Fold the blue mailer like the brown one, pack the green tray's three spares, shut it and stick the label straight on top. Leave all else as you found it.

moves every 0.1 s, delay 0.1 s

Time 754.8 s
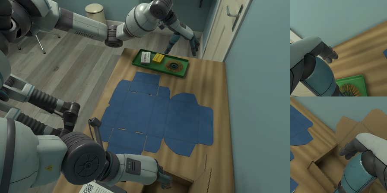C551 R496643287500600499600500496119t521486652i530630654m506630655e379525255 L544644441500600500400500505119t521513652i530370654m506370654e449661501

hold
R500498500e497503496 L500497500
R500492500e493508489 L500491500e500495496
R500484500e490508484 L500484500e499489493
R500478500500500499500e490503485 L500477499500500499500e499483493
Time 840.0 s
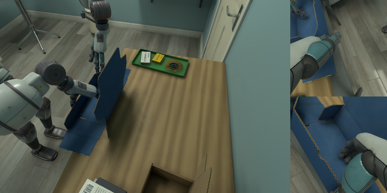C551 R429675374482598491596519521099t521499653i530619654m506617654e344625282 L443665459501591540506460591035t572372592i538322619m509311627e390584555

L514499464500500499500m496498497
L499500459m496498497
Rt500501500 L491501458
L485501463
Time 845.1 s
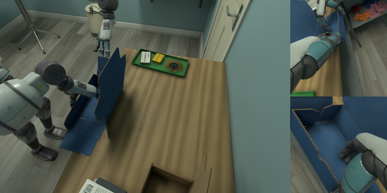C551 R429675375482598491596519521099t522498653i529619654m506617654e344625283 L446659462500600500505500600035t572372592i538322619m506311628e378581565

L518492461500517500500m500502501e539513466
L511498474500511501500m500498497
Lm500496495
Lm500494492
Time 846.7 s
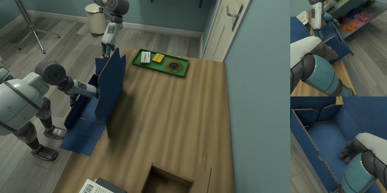C551 R429675374482598491596519521099t521498653i529619654m506617654e344624283 L452656449500600500525500597119t529508654i530371654m506365654e389584555

hold
hold
Lm500500501
Lm500498500
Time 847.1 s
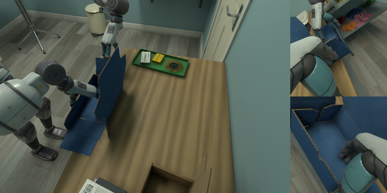C551 R429675374482598491596519521099t521498653i529619654m506617654e344624283 L452656449500600500525501597119t522514652i530372654m506375655e389584556

Lm500497500
Lm500497499
Lm500496500
hold
Lm500497500
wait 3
Lm500499499
hold
hold
Lm500499500
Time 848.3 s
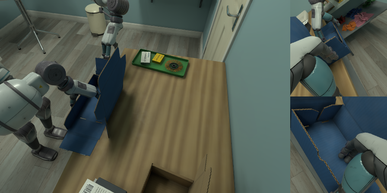C551 R429675374482598491596519521099t521498653i529619654m506617654e344624283 L452656449500600500525500597119t521514652i530372654m506369654e389584555

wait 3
L497495492496500501500t500492502i500502501m500502501
L493490484492500502500t500489502i500505501m500506501
L493490482491500502500t500487501i500508500m500509500
L495493482492500502500t500488500i500509499m500511499
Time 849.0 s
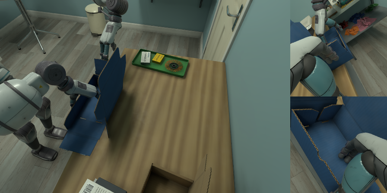C551 R429675374482598491596519521099t521498653i529619654m506617654e344624283 L449653444498600491525509596106t522503653i530378655m506375655e388585556

L497496482492500503500t500489500i500509500m500510500
L497499483492500503500t500490500i500509500m500510500
L497500484492500502500t500489500i500510500m500510500
L497500484492500502500t500489500i500511500m500510500
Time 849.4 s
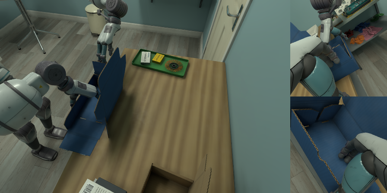C551 R429675374482598491596519521099t521498653i529619654m506617654e344624283 L447651436495598480525521595079t522489653i530391655m506390654e388589554

L497503485493500502500t500489500i500511500m500510500
L498504485493500502500t500491500i500511500m500510500e501507497
L498505486493500502500t500492500i500511500m500510500
L498506487492500502500t500494500i500505500m500510500
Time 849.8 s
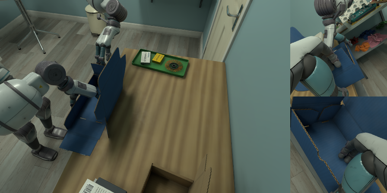C551 R429675374482598491596519521099t521498653i529619654m506617654e344625283 L446652430492595469524532592053t522477653i529405655m506403654e389592553

L497507488492500502500t500499500i500505500m500505500
L498507488493500502500t500498500i500504500m500504500
L498508488493500502500t500494499i500506499
L498508488492499502500t501483497i500511498m500505499
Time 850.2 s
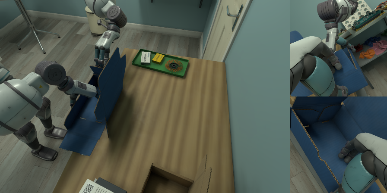C551 R429675374482598491596519521099t521498653i529619654m506617654e344625283 L444654424489591459523543588042t522473653i529411654m506411654e388598551

L498509489493499502500t502478495i500515497m500507498
L498510490493500502500t499506501i500496501m500498501
L499510490493500502500m500495502
L498510490494500502500m500493503
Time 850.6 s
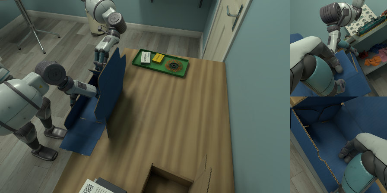C551 R429675375482598491596519521099t521498653i529619654m506617654e344625283 L443657420487585449521553582032t521468653i529418653m506414654e386605549

L498509489495500501500i500492501m500494501e500510493
L498510489496500501500i501493501
L498510491497500501500
L498509492m499497501
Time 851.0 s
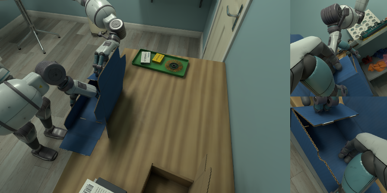C551 R429675374482598491596520521099t521498653i529619654m506617654e344624283 L442660416485581443520559579044t521474653i530409655m506409654e386609547

L499507493502501500500i500501500m499498501
L499506493504501499500i499502500
L499505494506500499500m500500501
L500505495508500498500
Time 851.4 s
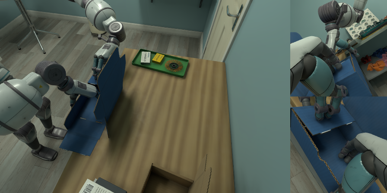C551 R429675374482598491596520521099t521498653i529619654m506617654e344624283 L441662414486583447521555581045t521474653i530410655m505408655e387609545

L500504496512500497500t501499500i500501500m501501501
L500504496514500497500
L500503496512500497500m500502500e514482498
L500504498509500498500t501498500m500502500
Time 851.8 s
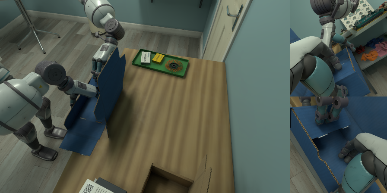C551 R429675374482598491596519521099t522498653i529619654m506617654e344624283 L441663413490592461523540589044t521474653i530411655m506409655e392602545

hold
Lm500502500
hold
hold
L501505498503500500500t501497499i500503499m500503499
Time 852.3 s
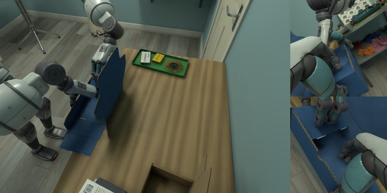C551 R429675374482598491596519521099t522498653i529619654m506617654e344625283 L441663413491593465523536590043t521473653i530411655m505409655e393601544

L501508497506500499500t501493499i500505499m500504499
L501511496508500498500
L500513496507500498500
L500515497506500499500i500501500
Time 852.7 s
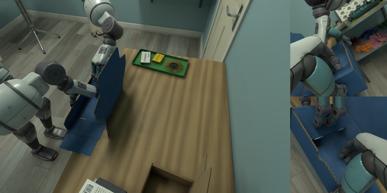C551 R429675375482598491596519521099t521498653i529619654m506617654e344625283 L441666413493596472524528593037t522471653i530415654m506413654e396599543

L500517498505500499500t500496499
L501516499504500499500t500495499
L501513499503500500500
L501509499t500497500m500499500
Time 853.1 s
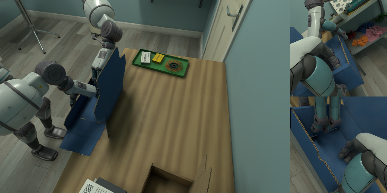C551 R429675374482598491596519521099t522498653i529619654m506617654e344625283 L441671413495598479524522595036t521470653i530415654m506413654e397600541

Lt500499500i500499500
hold
Lt500500501
Lt500497500i500502500
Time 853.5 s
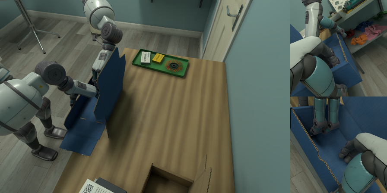C551 R429675374482598491596519521099t522498653i529619654m506617654e344625283 L441673413494598480524521595038t521471653i530413654m505412654e397600540

L503502500t501488498i500507499m500503499
L504502500t501487497i500508499
L504501500t501486497i500509498m500505499
L504499500t501487497i500508498m500504499
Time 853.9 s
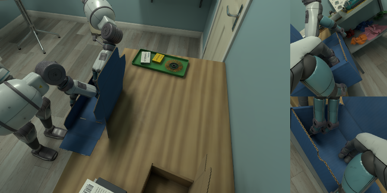C551 R429675375482598491596519521099t521498653i529619654m506617654e344625283 L442673413494598480524521595031t522468652i530417654m506415653e397600540

L503498500t500486497i500507498m500504499
L503496500t500486497i500507499m500503500
L503495501499500500500t500485497i500507499m500503500e500495502
L503494502498500500500t500484496i500508498m500503500
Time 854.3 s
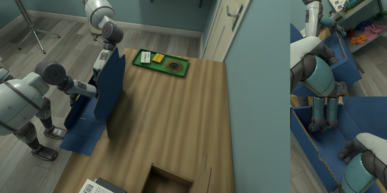C551 R429675375482598491596519521099t522498653i529619654m506617654e344625282 L442673414494598480524521595023t523464652i530421653m506419653e397599541

L502494502497500500500t500483495i500509497m501504499
L502495502t500483495i500510497m501504499
L502494501498500501500t500484495m500504499
L501494501497500501500t501484495i499510498
